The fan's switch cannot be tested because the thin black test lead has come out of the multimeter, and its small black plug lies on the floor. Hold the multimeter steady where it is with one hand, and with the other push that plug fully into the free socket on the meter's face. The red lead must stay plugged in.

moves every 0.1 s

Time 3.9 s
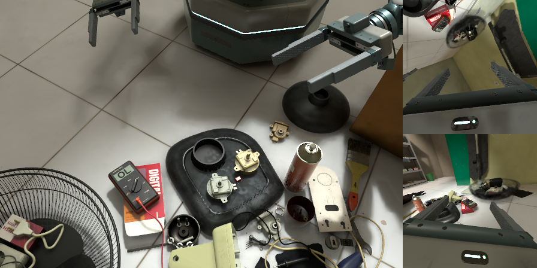C555 R434656448509515401404529496128e460606582 L543614368411523462529465411128e629598475

R500499500500500500489 L500499501500500500492
R501494493502501501500 L499499497497499496500
R503485482504501502474 L498501491492499489483
R504478471506502503500 L497501486488498483500
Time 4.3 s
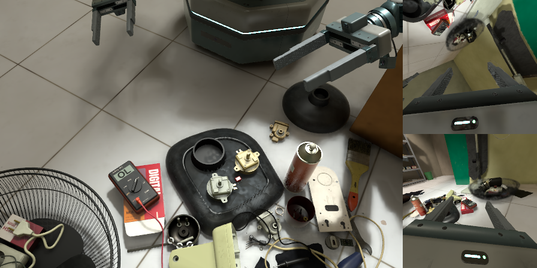C555 R434654445508518402404528497099e458606582 L542614366413527460527458413108e629597474

R504475467507502503500 L496502484486498480500
R505474466508502503500 L496502484486497480500
R505473467508502503481 L497502484486498481487
R505475470507502503500 L497502485488498482500
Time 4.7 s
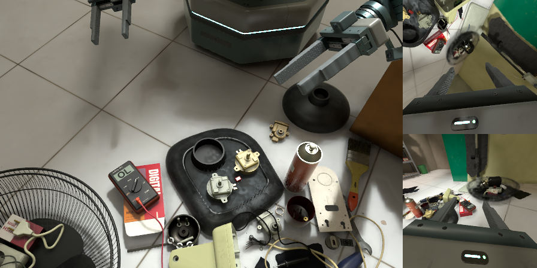C555 R436646434505526403403525502080e443599578 L541615361421538453519442421095e631595470

R504478474506502503500 L498501486489499483500
R503481476506501503500 L498500487490500483500
R503481476506501502500 L498501488491500483500
R503478472508501503481e462457454 L498502486490501480487
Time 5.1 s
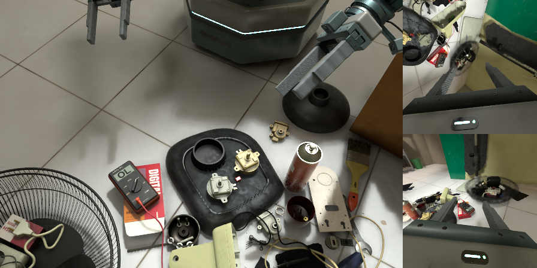C555 R437639424501533406402521506066e424585567 L540616356431548447504429430083e629593465

R505472464510502503500e470456446 L497502483489501475500
R506466455512502504480e475450435 L497502478487502470488
R508461448514502505500 L496502475486504465500
R509457444515502505481 L496503473487505461487
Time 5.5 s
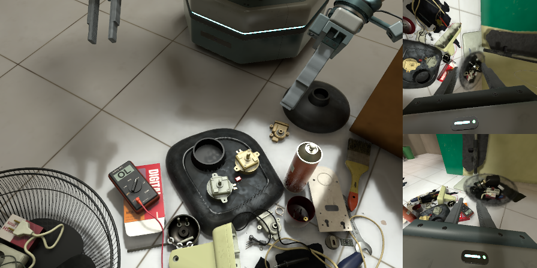C555 R439627408497545411402515511027e415570547 L539618348448561440475423442058e624591458

R508455443515503506500 L497502472488507459500
R508454443515503506485 L497502472491508458487
R508455444515503505500 L498501473493509458500
R508457445515503505495 L498501473495509458488
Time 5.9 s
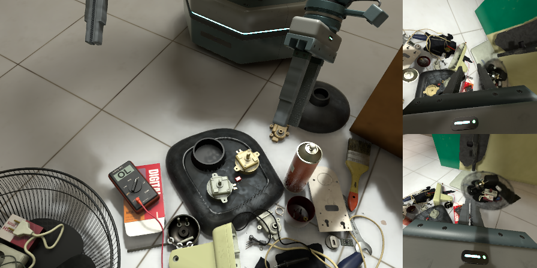C555 R442613389490559420402506516000e415545519 L537619339476573436435439454033e613584444

R508467447513502504500e539446433 L498500475498510458500
R509477450510502503500 L497500476500510460492
R508488455507501501500 L497499477502509463500
R507493463504501501500 L496499477503508468500
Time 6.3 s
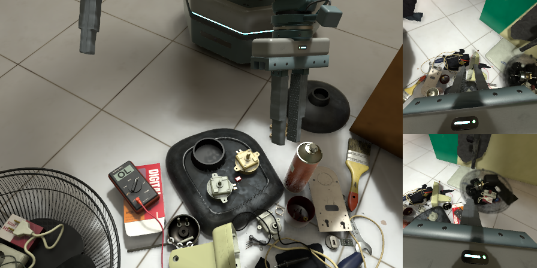C555 R444606373487567427402501518000e429529499 L537620331501578437412471463024e598575431

R504496477 L495500474504507473500
R503498490 L494500474504506478500
L494500482503504486500
hold
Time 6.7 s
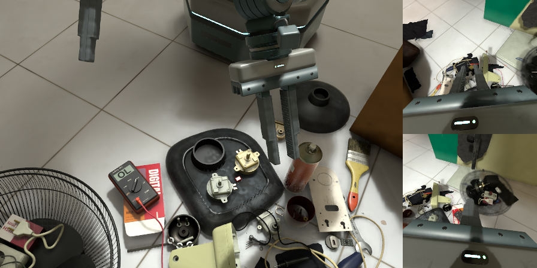C555 R445605367486568428402500519000e436528493 L535621322518578440405499469024e581566424

hold
L500498501
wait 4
R500498502 L500497502
hold
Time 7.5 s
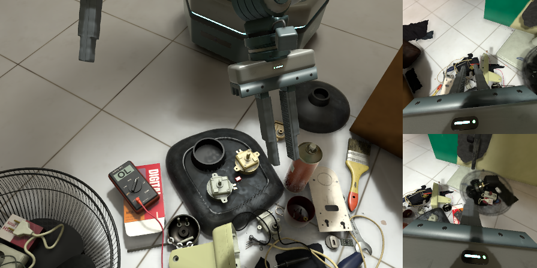C555 R445605367486568428402500519000e436528493 L535621322519578440405500469024e580565424

hold
R500498502
hold
hold
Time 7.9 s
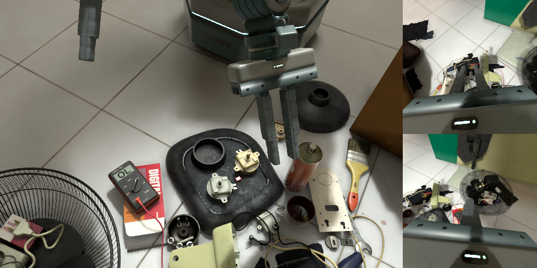C555 R445605368486568428402500519000e435528494 L535620322519578440405500469024e580565424

hold
R500500501 L500499501
R500502501e503505498 L500502501e498501499
R500507501e503509498 L500506501e498505498
R500511501e503513498 L500510501e497510499
R500515501e502518499 L500514500e497515499
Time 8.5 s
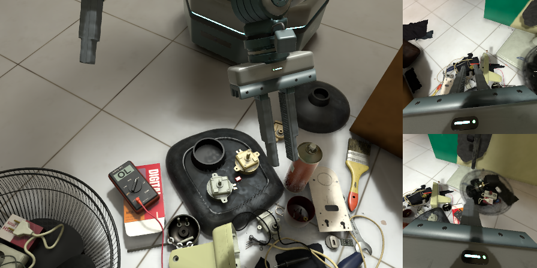C555 R445607367486568428402500519000e436530493 L535623322519578440405500469024e581567424

R500518501e502522499 L500519501e497520500
R500523502e503527499 L500523501e497524500
R500527502e504529499 L500527501e496526501
R500530501e505531499 L500529501e495526501
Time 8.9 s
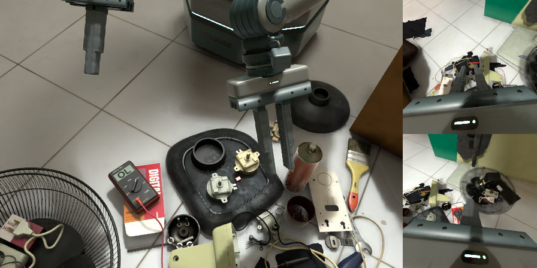C555 R445615368486568428402500519000e436538493 L535631322519578440405500469024e580574424

R500528501e504530498 L500527501e496525500
R500527501e504529499 L500526501e496525500
R500523501e502527499 L500522500e497524500
R500523501e502526499 L500522500e497524500
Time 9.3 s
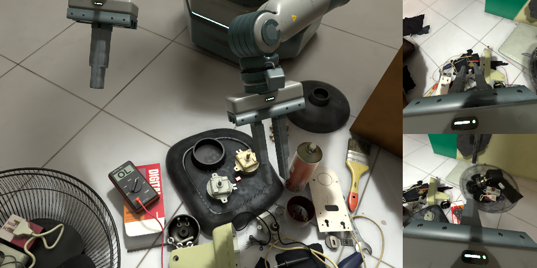C555 R445625368486568428402500519000e436547493 L535640322519578440405500469024e580583424

R500523501e502527499 L500523501e497525500
R500523501e502527499 L500523501e497525500
R500524501e503527499 L500524501e497525500
R500524501e502527499 L499523501e497524500
